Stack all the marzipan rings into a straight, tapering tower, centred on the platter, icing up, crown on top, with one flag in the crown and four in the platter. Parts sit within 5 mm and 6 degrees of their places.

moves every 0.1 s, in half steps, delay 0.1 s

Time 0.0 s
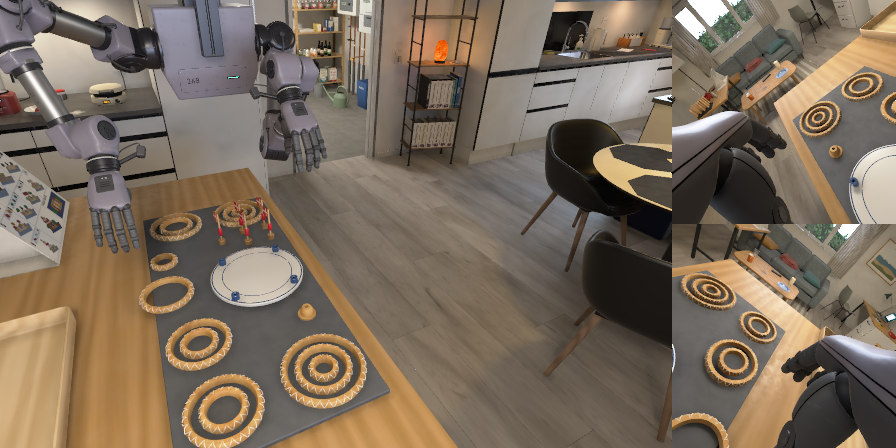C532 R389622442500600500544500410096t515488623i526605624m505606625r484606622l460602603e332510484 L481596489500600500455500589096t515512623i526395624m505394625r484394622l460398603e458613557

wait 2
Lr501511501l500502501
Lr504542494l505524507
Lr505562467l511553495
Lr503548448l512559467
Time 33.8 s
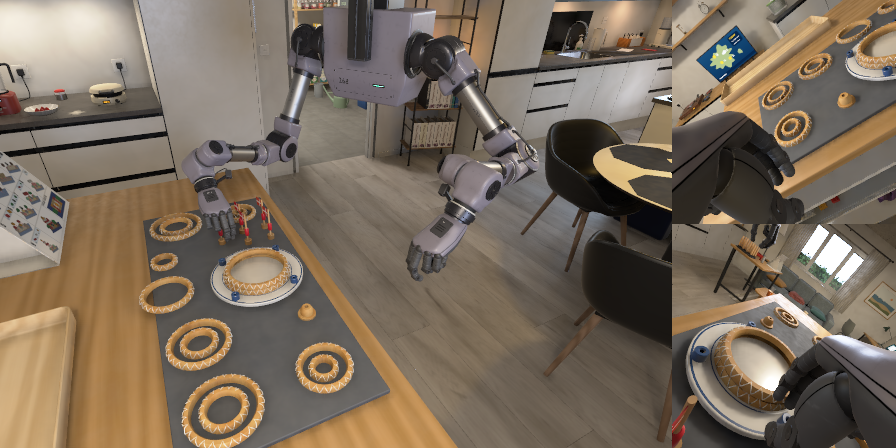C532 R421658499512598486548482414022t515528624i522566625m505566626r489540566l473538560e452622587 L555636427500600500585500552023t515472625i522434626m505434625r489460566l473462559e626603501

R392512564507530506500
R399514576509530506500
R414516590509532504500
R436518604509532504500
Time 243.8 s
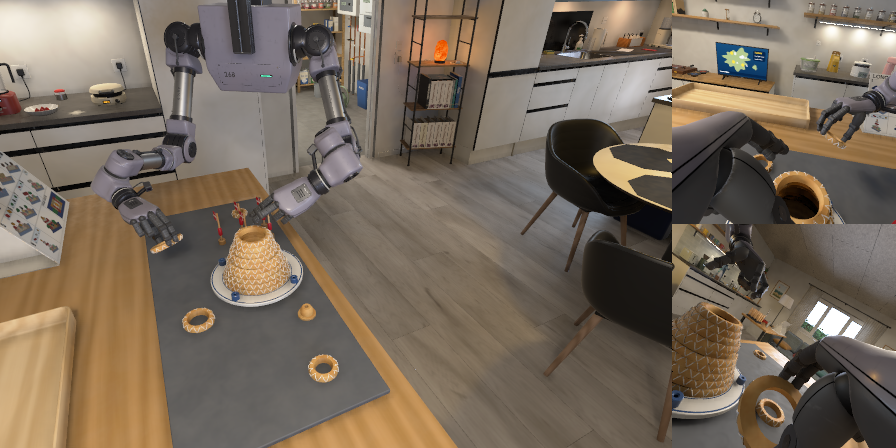C532 R394643470549581468560442445076t515500625i525591626m505591625r488543556l472540551e370623575 L459623472439566544563508577093t515508624i525402627m505398625r489460566l473463560e508615547

R485448521467512449500 L382480479531510543500
R485448519467512449500 L381482481531508543500
R487448521465512450500 L379482481531508541500
R487446519464512452500 L381482481530506536500
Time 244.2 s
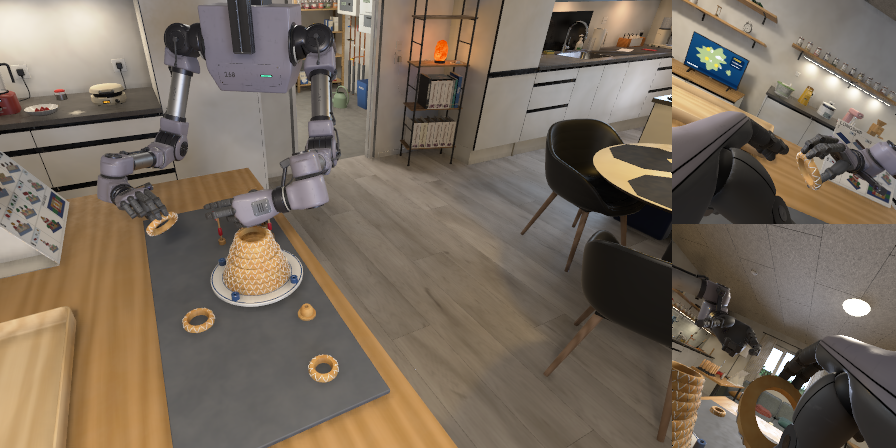C532 R392631474569550448530414459076t515500625i525591626m505591625r488543556l472540550e360625587 L433618468427532560566510574093t515508624i525402627m505398625r489460566l473463560e491610538

R487444519464510452500 L383482482527506531500
R485440519464510454500 L384482484526506529500
R485438519467510457500 L399484486521504524500
R487442518472510464500 L423488487515502516500
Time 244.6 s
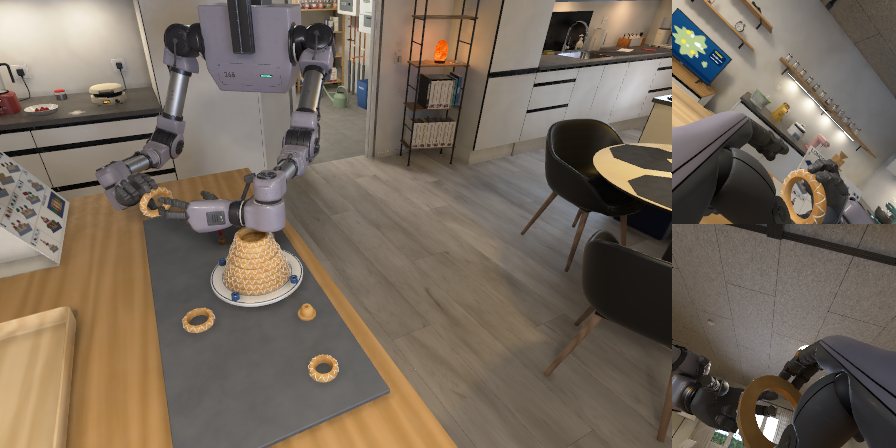C532 R390617478575512435499402481076t515500625i525591626m505591625r488543556l472540550e356625591 L409613465426504568568511573093t515508624i525402627m505398625r489460566l473463560e477600528

R493464511482506479500 L460496494
hold
L500502500
hold
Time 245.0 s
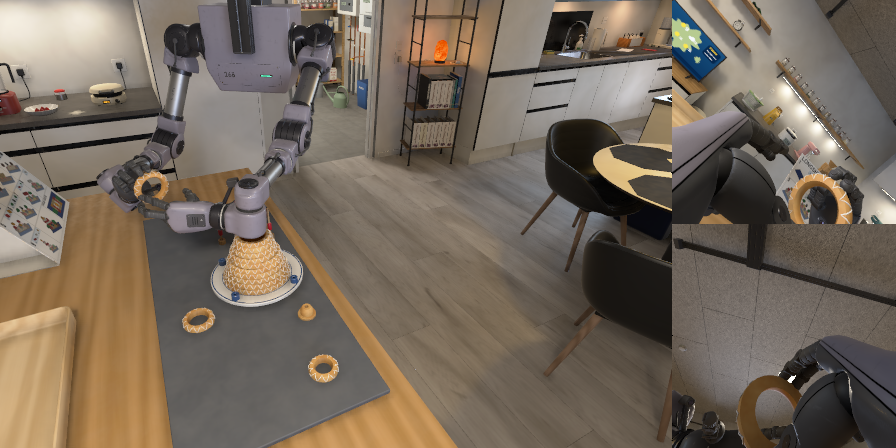C532 R389612479574500432490401488076t515500625i525591626m505591625r488543556l472540550e357625591 L404612465427500568567510573093t515508624i525402627m505398625r489460566l473463560e474596526

hold
R498500500
hold
R496500499
hold
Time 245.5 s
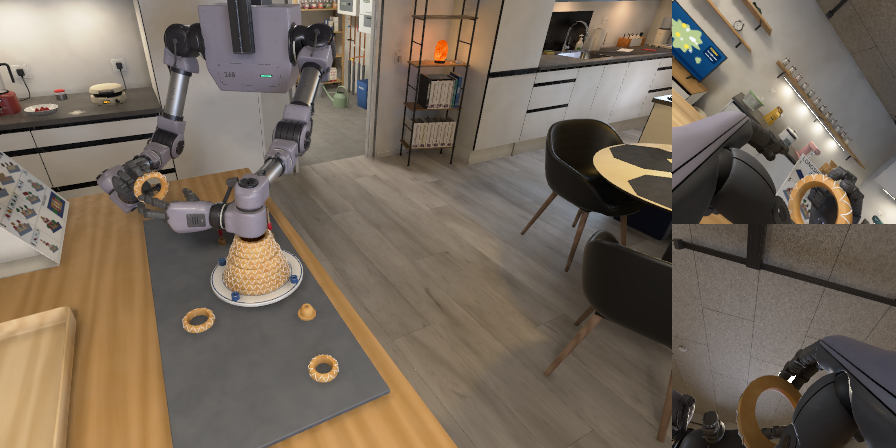C532 R388612479574500432489401488076t515500625i525591626m505591625r488543556l472540550e356625591 L403612465426500568567510573093t515508624i525402627m505398625r489460566l473463560e474596526

hold
hold
L489502512500494500500
L476504523500490500500
